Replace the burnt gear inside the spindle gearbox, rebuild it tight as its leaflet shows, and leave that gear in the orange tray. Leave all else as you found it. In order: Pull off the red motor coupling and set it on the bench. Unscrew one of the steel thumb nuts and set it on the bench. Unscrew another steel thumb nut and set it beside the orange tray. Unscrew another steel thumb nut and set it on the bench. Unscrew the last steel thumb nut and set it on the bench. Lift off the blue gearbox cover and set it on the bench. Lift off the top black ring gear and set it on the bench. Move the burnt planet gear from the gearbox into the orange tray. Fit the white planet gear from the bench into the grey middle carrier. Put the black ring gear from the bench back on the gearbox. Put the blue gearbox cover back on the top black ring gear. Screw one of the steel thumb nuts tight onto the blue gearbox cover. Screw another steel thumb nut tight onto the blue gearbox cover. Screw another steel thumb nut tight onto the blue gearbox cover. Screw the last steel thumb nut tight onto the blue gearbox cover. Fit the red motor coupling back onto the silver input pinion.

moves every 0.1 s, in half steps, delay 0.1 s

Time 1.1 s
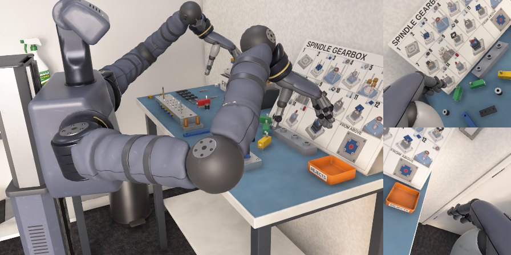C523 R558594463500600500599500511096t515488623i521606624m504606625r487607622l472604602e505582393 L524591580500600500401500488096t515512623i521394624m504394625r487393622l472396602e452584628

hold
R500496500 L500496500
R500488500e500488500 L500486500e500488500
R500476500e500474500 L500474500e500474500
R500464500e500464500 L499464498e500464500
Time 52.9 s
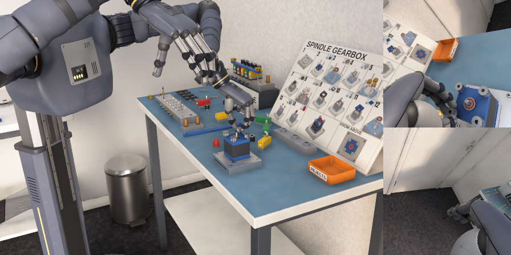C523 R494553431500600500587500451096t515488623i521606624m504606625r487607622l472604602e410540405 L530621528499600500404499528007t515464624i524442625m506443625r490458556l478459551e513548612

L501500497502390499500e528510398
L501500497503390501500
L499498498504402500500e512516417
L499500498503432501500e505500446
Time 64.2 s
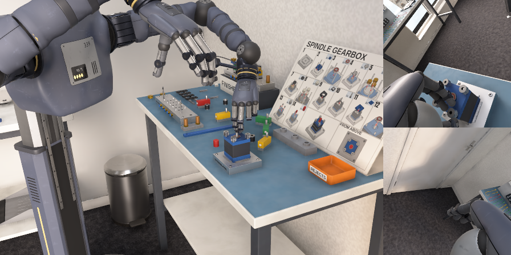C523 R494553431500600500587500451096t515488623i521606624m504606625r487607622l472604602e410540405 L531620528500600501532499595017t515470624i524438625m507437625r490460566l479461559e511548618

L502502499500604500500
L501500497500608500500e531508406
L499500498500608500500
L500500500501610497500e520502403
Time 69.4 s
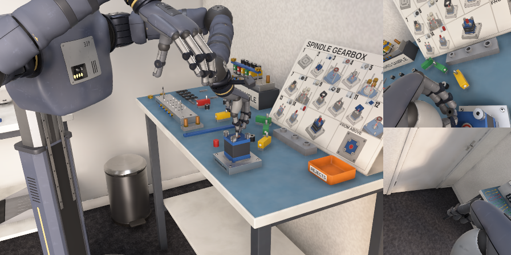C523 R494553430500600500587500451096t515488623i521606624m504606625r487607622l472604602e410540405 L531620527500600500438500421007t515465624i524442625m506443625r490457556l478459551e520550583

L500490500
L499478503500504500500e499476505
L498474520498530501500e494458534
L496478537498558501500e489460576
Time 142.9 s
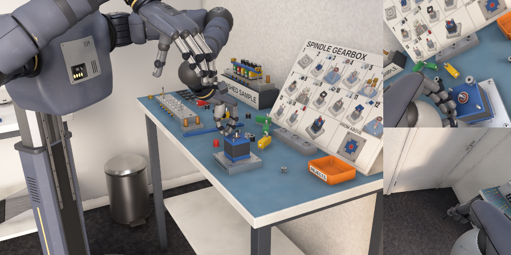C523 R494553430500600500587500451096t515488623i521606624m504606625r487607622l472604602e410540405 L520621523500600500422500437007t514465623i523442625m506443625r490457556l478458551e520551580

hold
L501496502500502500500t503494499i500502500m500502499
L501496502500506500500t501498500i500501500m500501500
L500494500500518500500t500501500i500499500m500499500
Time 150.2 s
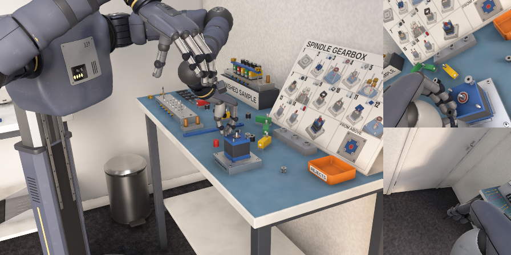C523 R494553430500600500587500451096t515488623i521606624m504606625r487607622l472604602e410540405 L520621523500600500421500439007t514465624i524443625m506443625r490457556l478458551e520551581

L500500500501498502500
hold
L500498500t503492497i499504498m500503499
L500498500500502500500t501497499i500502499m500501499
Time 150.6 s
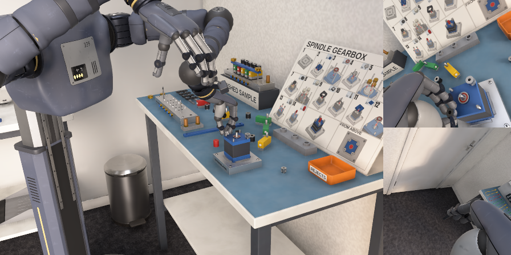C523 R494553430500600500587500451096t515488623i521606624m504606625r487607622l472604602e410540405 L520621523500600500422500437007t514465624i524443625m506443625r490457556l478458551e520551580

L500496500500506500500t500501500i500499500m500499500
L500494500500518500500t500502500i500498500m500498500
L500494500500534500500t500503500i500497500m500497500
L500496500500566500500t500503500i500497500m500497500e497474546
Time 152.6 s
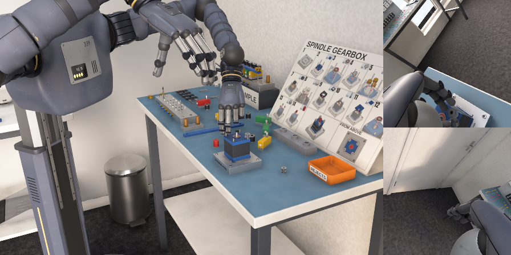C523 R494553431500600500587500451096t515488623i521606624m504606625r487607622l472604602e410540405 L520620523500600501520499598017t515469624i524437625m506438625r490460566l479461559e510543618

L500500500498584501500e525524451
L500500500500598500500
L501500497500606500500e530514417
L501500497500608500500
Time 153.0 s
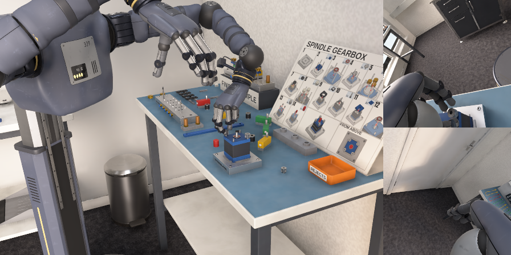C523 R494553430500600500587500451096t515488623i521606624m504606625r487607622l472604602e410540405 L520620523500600500577500564017t515469624i524437625m506438625r490460566l479461559e515548609

L501500497500608500500e523504401
L500500500500610500500
L500502500502610499500e509498409
L500504500501608497500
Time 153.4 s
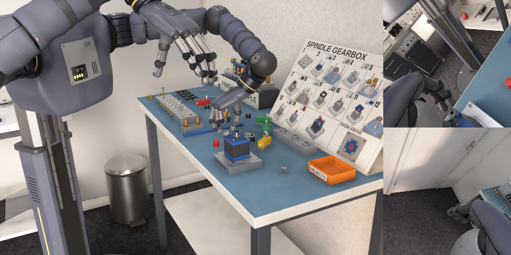C523 R494553430500600500587500451096t515488623i521606624m504606625r487607622l472604602e410540405 L520620523499600499599501487017t515469624i524437625m506438625r490460566l479461559e520550589

L500502500501608497500e500488428
L500504500501600497500
L503504501502574496500
L503502501501544497500e498488480
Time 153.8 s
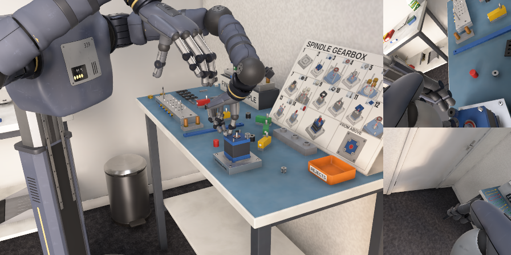C523 R494553430500600500587500451096t515488623i521606624m504606625r487607622l472604602e410541405 L520621523499600499563500422017t515469624i524437625m506438625r490460566l479461559e520549574

L501502502502518499500
L501500502502504499500
L500500500
hold
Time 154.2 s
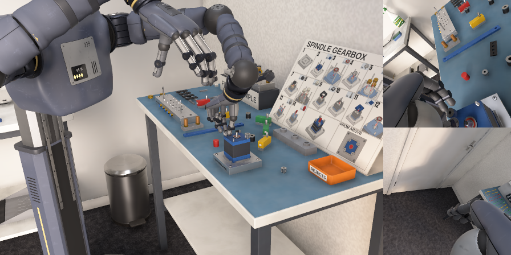C523 R494553430500600500587500451096t515488623i521606624m504606625r487607622l472604602e410540405 L520621523499600500552501414017t515469624i524437625m506438625r490460566l479461559e520548571

Lt500495500i500505500m500504500
L500500500500498500500
L500500500500494500500t500495500i500505500m500505500
L500500500500484500500t500499500i500505500m500505500
L501500502499464498500t500498500i500501500m500501500
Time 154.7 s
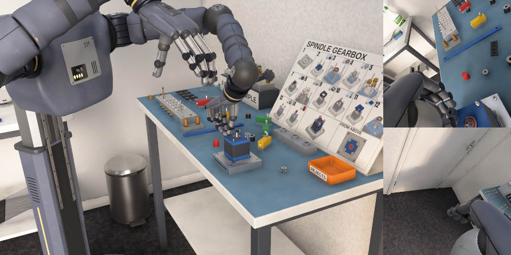C523 R494553430500600500587500451096t515488623i521606624m504606625r487607622l472604602e410540405 L520621523499600501554501416010t515466625i524441626m506441625r490460566l479461559e520548571

L501500502499432498500t500494498i499502499m500501499r500500499
Re500502500 L501502502500404500500t501489497i498504498m500503498r500500497l500499498e503510549
L501502502500392500500t502489496m500505497l501500497
L498500501500392500500i499505498r500500497l501500497e497506578
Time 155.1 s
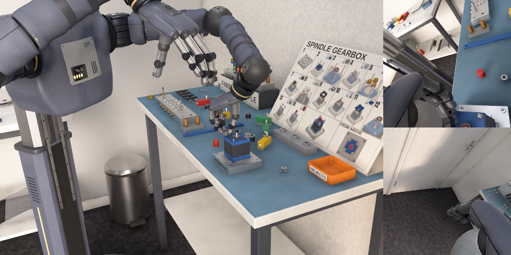C523 R494553430500600500587500451096t515488623i521606624m504606625r487607622l472604602e410541405 L520621523500600500587500451008t514465624i524442625m506442625r490460565l479461559e520550578

L498500501498392501500i499506498r500500497l501500498
Re497498499 L498500501498392501500t502490497r500500497l500500498e486496594
L498498501500392500500r500500497l500500498
L498498501500392500500r500499497l500500498e473488592
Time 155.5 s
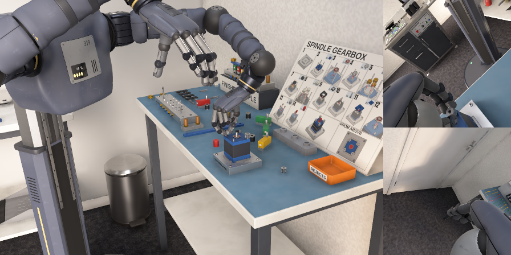C523 R494553431500600500587500451096t515488623i521606624m504606625r487607622l472604602e410540405 L520621523500600500595500531007t515464624i524442625m506442625r490460561l479461555e518550596

L498500501499394498500
L498498501499400498500r500499498l500499498
L500498500499418498500e476474546
L499500498500434500500e484460521
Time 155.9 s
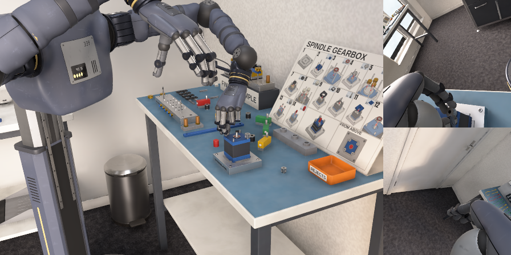C523 R494553431500600500587500451096t515488623i521606624m504606625r487607622l472604602e410540405 L520621523500600501544499590007t515464624i524442625m506442625r490459558l479461553e512547615

L499500498500442500500r499499499l500499499
L499500498500444500500
L498500501500448500500e494482506
L497500499500450500500r500498499l500499500e496514514
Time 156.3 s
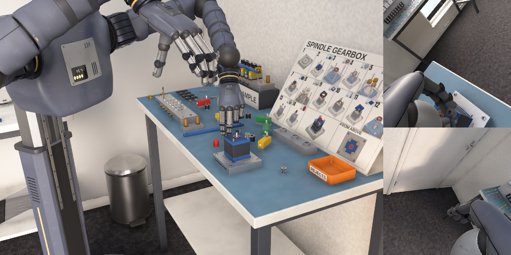C523 R494553430500600500587500451096t515488623i521606624m504606625r487607622l472604602e410541405 L520621523500600501498499600007t515464624i524443625m506442625r490458557l478459551e509539618

L499500498500448500500
L500500500500446500500
L500500500502438499500
L500500500502426499500
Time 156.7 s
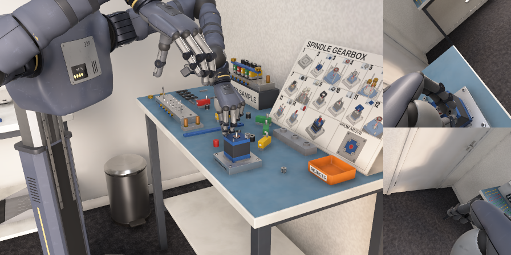C523 R494553431500600500587500451096t515488623i521606624m504606625r487607622l472604602e410540405 L520621523499600500460500592007t514464624i524443625m506442625r490457556l478458551e509543620

L502500499500418500500
L502500499500406500500e532510432
L502500499502394499500
L502500499502390499500
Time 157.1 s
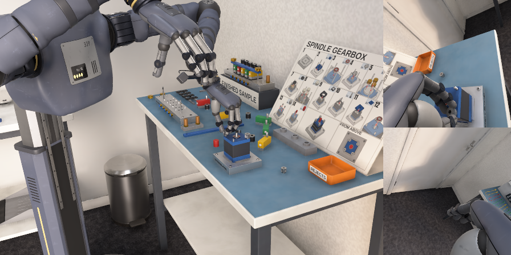C523 R494553431500600500587500451096t515488623i521606624m504606625r487607622l472604602e410540405 L519621523499600500414499551007t515464624i524442625m506442625r490457556l478458551e513547612

L502500499502390499500e529514391
L502500499504390500500
L502500499504398500500t503489496e512516410
L500500500503426501500e504502435
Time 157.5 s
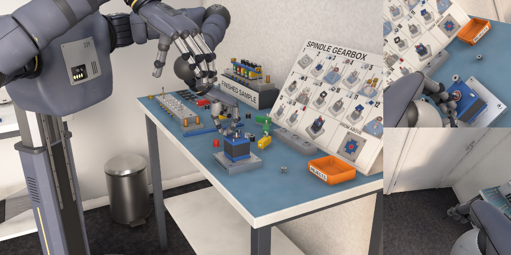C523 R494553430500600500587500451096t515488623i521606624m504606625r487607622l472604602e410540405 L520621523500600499404500471007t515465624i524443625m506443625r490457556l478458551e520551590

L500500500503456501500e502490464
L501498502503480501500
hold
hold
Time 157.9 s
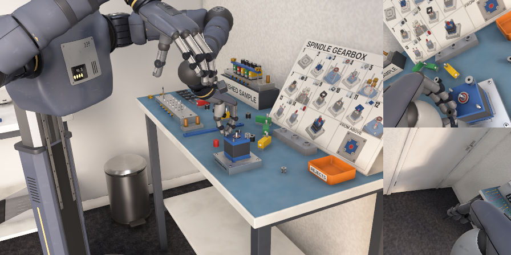C523 R494553430500600500587500451096t515488623i521606624m504606625r487607622l472604602e410540405 L520621523500600500422500438007t515465624i524443625m506442625r490457556l478458551e520550580

Lt502490497i499504498m500503499
L500496500500506500500t501496499i500502499m500501499
L500494500500518500500t500501500i500499500m500499500
L501494502500534500500t500502500i500498500m500498500
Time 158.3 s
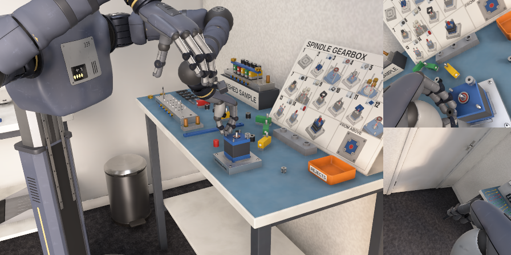C523 R494553430500600500587500451096t515488623i521606624m504606625r487607622l472604602e410540405 L520621523500600500421500439008t515465624i524442625m506442625r490457556l478458551e520550580

L501494502498566501500t500503500i500497500m500497500e495474547
L500498500499594503500
L498498501500606500500
L498500504500608500500i500498500m500499500r500501502l500500502e476486609
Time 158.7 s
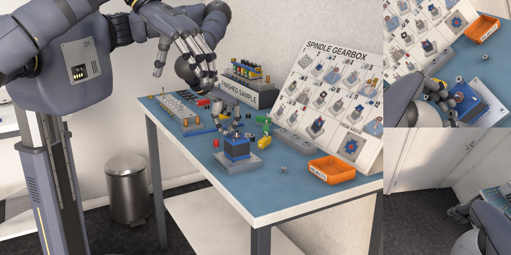C523 R494553430500600500587500451096t515488623i521606624m504606625r487607622l472604602e410540405 L520620523499600500402499482014t515468624i524439625m506439625r490457556l478458551e519546591

L499500503498608501500m500499500r500502506l501502505
L498500501498606501500t500501500r500501504l500501503e462492601
L498500501498598501500r500503504l501502505e465484571
L500500500498588501500r500502504e474474543
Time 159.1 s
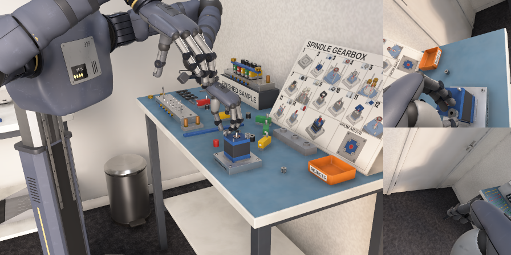C523 R494553431500600500587500451096t515488623i521606624m504606625r487607622l472604602e410540405 L520620523500600501420499559016t515468624i524438625m506438625r490458560l478460555e513544613

L500500500498576501500
L500500500497562502500r500500502l500500502
L503500501498552501500r500500502
L503500501500548500500e501488497
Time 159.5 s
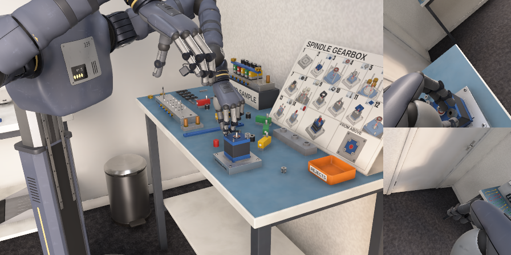C523 R494553430500600500587500451096t515488623i521606624m504606625r487607622l472604602e410540405 L519620523500600501466499594016t515469624i524438625m506438625r490460564l479461559e509538619

L502500499500548500500r500499501e502516503
L502500499498554501500
L501500502498558501500
L501500502500560500500
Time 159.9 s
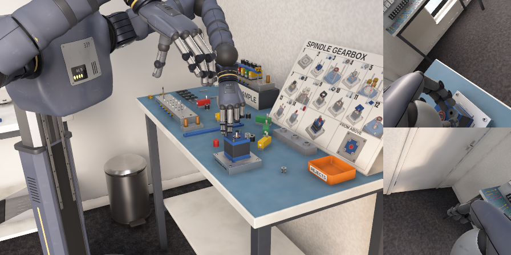C523 R494553430500600500587500451096t515488623i521606624m504606625r487607622l472604602e410540405 L520620523500600501504499600016t515469624i524438625m506438625r490460566l478461560e509540618

L500500500500568500500
L499500498500584500500
L499500498500598500500e531522431
L501500497498606501500
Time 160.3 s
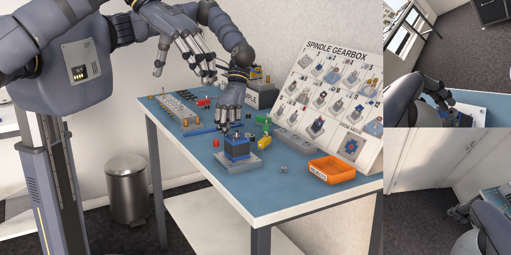C523 R494553431500600500587500451096t515488623i521606624m504606625r487607622l472604602e410540405 L520620523500600501554499584016t515469624i524438625m506438625r490460566l478461560e513547613

L501500497500608500500e527508408
L500502500502608499500
L500500500502610499500e517502402
L500500500502610499500
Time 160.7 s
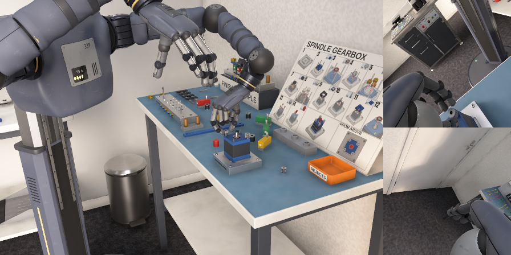C523 R494553430500600500587500451096t515488623i521606624m504606625r487607622l472604602e410541405 L520620523500600500598500518016t515469624i524438625m506438625r490460566l478461560e519550594

L500502500502608499500e504494416
L500504500501608497500e500488428
L502504499501600497500
L503504501502572499500
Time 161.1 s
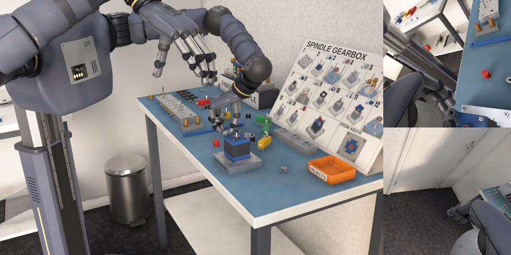C523 R494553430500600500587500451096t515488623i521606624m504606625r487607622l472604602e410540405 L520620523499600499580500440016t515469624i524438625m506438625r490460566l478461560e520549576

L501502502502544499500e498490480
L501502502501520497500
hold
hold
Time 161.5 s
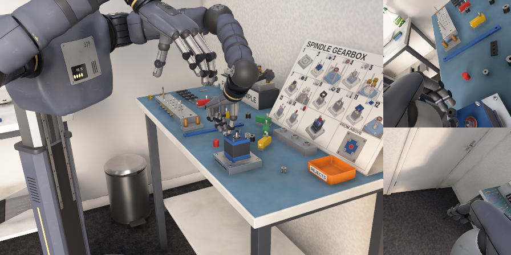C523 R494553430500600500587500451096t515488623i521606624m504606625r487607622l472604602e410540405 L520621523499600500552500414016t515469624i524438625m506438625r490460566l478461560e520548571

L500500500500498500500t500499500i500501500m500501500
L500500500500494500500t500496500i500504500m500504500
L500500500500486500500
L498500501500472500500t500496500i500504500m500504500
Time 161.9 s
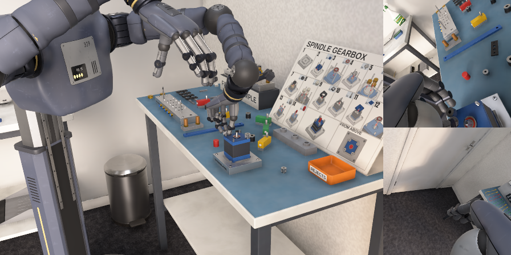C523 R494553430500600500587500451096t515488623i521606624m504606625r487607622l472604602e410540405 L520621523500600500555500416012t515467624i524440625m506440625r490460566l478461560e520548572

L501500502500438500500t500497500i500505500m500499500e502504527
L501500502500406500500t500499500i499501500m500500499
L501500502500394500500t501494498i499502499m500502499r500500499l501500499
L499500503500392500500t502491497i498503498m500505498r500500497l501500497e497508578
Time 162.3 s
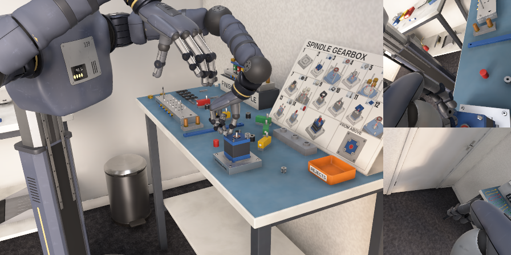C523 R494553430500600500587500451096t515488623i521606624m504606625r487607622l472604602e410540405 L520621523500600500590500456010t514466624i524442626m506440625r490460566l478461560e520549577

L498500501500392500500t502493497m500503499
L498498501500392500500t502492498m500503499r500500497l501500497e486494591
L498498501499392498500t502491497i499505498m500503499r500500497
L498498501499392498500l500500498e474492594
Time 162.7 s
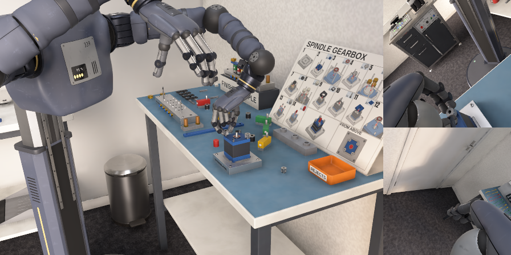C523 R494553430500600500587500451096t515488623i521606624m504606625r487607622l472604602e410540405 L520621523500600501593500537008t515464624i523441625m506442625r490460562l479461556e519550595

L498498501498394501500t501491497r500500497l500500498
L500498500498398501500l500500498e470478571
L499500498499414498500r500499497l500499498
L499498498499432498500e482466529
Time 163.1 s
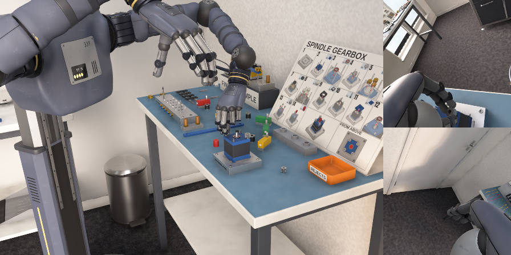C523 R494553431500600500587500451096t515488623i521606624m504606625r487607622l472604602e410540405 L520621523500600501539500592007t515464624i523441625m506442625r490460559l479461553e513547614

L499498498500440500500
L500500500500444500500m500504499r499499499l500499499
L500500500500446500500
L497498499500448500500e495502507
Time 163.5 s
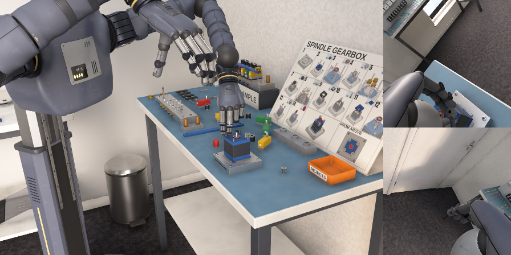C523 R494553430500600500587500451096t515488623i521606624m504606625r487607622l472604602e410540405 L520621523500600500495500600007t515464624i523442625m507442625r490459557l478459552e509540618

L499500498500450500500r500499499l500499499e496530514
L500500500500448500500i499504499m499503498
L500500500503438501500r500499499
L500500500502428499500
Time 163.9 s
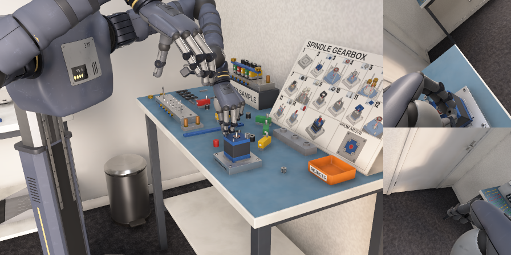C523 R494553431500600500587500451096t515488623i521606624m504606625r487607622l472604602e410540405 L520621523500600500457499590007t515464624i523441625m506442625r490458556l478458551e509543620

L501500497499420498500
L502500499500408500500e531510438
L502500499500396500500
L501500497502392499500e538510390
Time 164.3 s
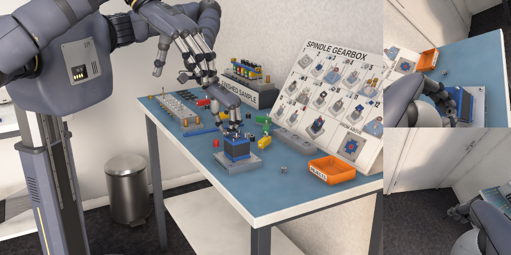C523 R494553431500600500587500451096t515488623i521606624m504606625r487607622l472604602e410540405 L520621523499600500411499546007t516464623i523441625m506442624r490457556l478458551e513547613

L502500499503390501500
L502498499503390501500e521516393
L502498499504394500500
L500496500504420500500e505504430
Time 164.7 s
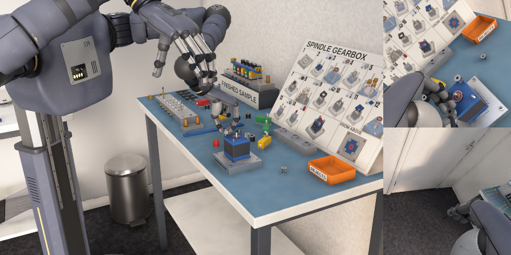C523 R494553430500600500587500451096t515488623i521606624m504606625r487607622l472604602e410540405 L520620523500600499406499465007t516464623i523441625m506442624r490457556l478458551e519550591

L498498501503452501500t499492497i500505498r500499500e502488460
L501498502500476500500
Lt499494498m500502499
Lt500495499i499503499m500502500
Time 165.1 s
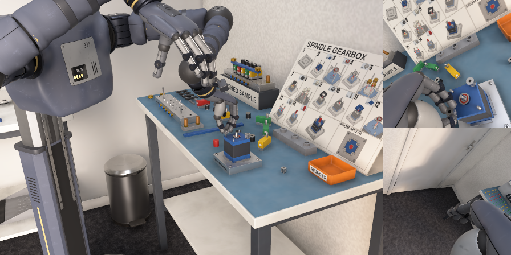C523 R494553430500600500587500451096t515488623i521606624m504606625r487607622l472604602e410540405 L520620523500600499422500437007t514464623i524442625m506442624r490457556l478458551e520550581

L498500501i499502500
L500498500
L500490500e499482498
L503480498500504500500e498466497
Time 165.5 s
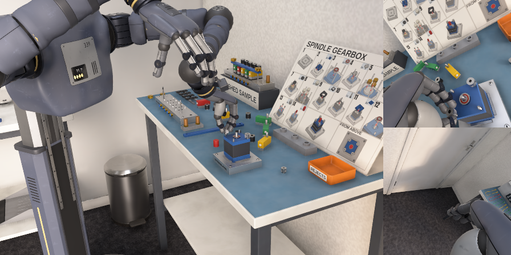C523 R494553430500600500587500451096t515488623i521606624m504606625r487607622l472604602e410540405 L520620523500600500422500437008t514464624i524441625m506441625r490457556l478458551e520550581

L519476482501528502500e497458502
L539478463501554502500e496464509
L558486448500574500500e497484518
L572494437499586498500t501494498i499504498m500504498e498500529
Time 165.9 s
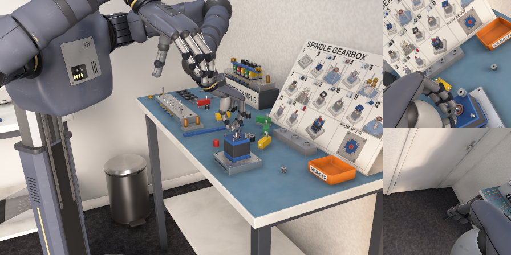C523 R494553430500600500587500451096t515488623i521606624m504606625r487607622l472604602e410540405 L526615517499600500408499461008t514464624i524441625m506441625r490457556l478458551e520542581

L577500434497590499500t501493498i499505498e498506529
L576502435497590499500t501492497e498504529
L565512441497590499500e499510526
L555526452497590499500e500516516
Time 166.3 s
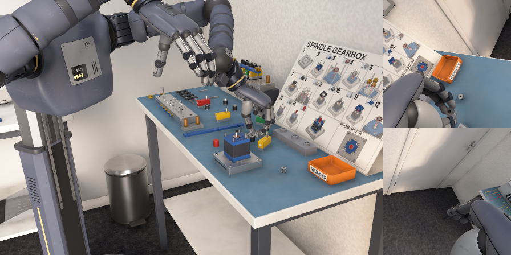C523 R494553430500600500587500451096t515488623i521606624m504606625r487607622l472604602e410540405 L542615503499600501404499528007t515464623i524442625m506442625r490457556l478458551e519542586

L538542466497586499500t501492498
L525556479497580499500
L513560490497568499500
L505558497497558499500
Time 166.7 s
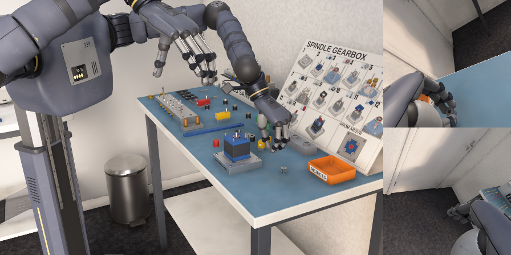C523 R494553430500600500587500451096t515488623i521606624m504606625r487607622l472604602e410540405 L549626496499600502439498579007t515464624i524442625m506442625r490457556l478458551e520547588

L502556499497552499500
L502554499497548499500
L500550500498544501500
L500542500498534501500
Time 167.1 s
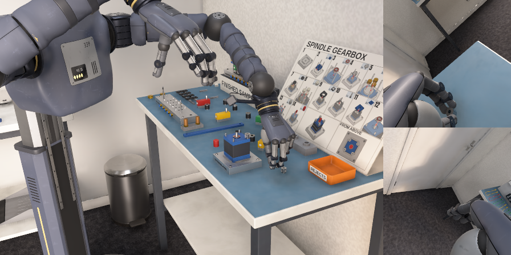C523 R494553430500600500587500451096t515488623i521606624m504606625r487607622l472604602e410540405 L550638496500600501473499596007t515464624i524442625m506442625r490457556l478458551e520555587

L500532500499518498500
L498520501
L498510501t500496499i499503499m500502499
hold
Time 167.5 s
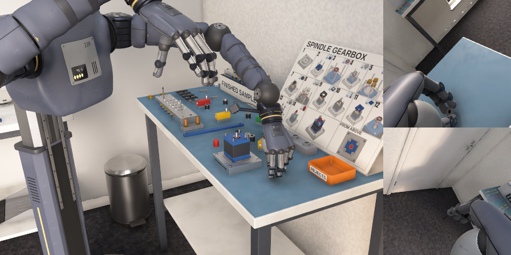C523 R494553430500600500587500451096t515488623i521606624m504606625r487607622l472604602e410540405 L550644495500600500485500599007t515464624i524442625m506442625r490457556l478458551e519564586

hold
hold
hold
hold
